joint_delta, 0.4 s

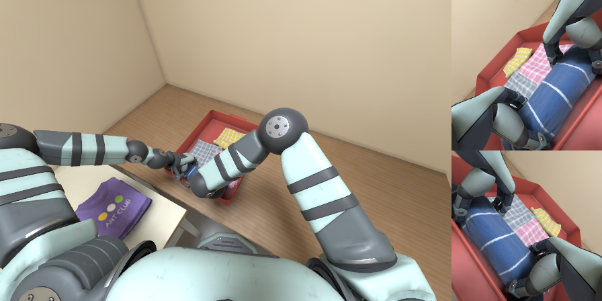R joints 109 -21 58 108 70 21 54, 379 77 29, -4 14 -99, 98 -21 -7, 58, tips 14 5 105, 17 80 107, 4 69 106, -10 69 102. L joints 116 53 33 123 19 16 -62, 427 189 30, -12 -9 -99, -87 48 6, 51, tips 14 2 104, 18 -62 105, 3 -61 105, -11 -59 102. Torso joints 715. Base. Head 5 55. Camera 125 9 637, 57 5 -82, 9 -100 0

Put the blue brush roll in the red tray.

R499503500501497500499523t499485499i500508498m499520499r500518500 L502499500499503497502529t498507499i500474499m500473499r500474500 B500500500
